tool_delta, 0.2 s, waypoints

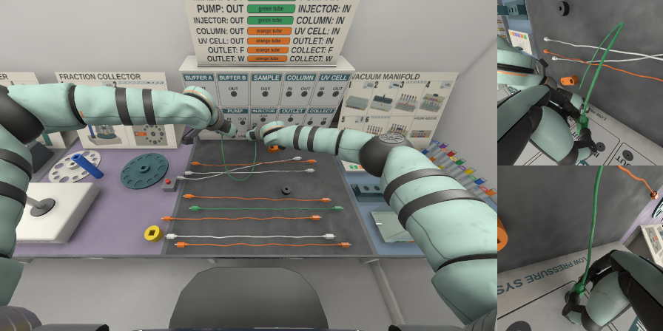R 26 466 569, 13 31 94, -89 45 -3, 3, tips 17 28 91, 15 49 91, 6 38 53. L -88 372 446, -31 63 71, -90 -43 0, 3, tips 15 -27 91, 15 -49 91, 6 -38 53. Base. Head 0 46. Camera 1389, 0 78 62, 100 0 0

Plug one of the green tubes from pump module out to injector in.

R500499507505501486497t502526482i506477481m500500499 L500500502500500500497t501491496i501507496m500500501 B500500500
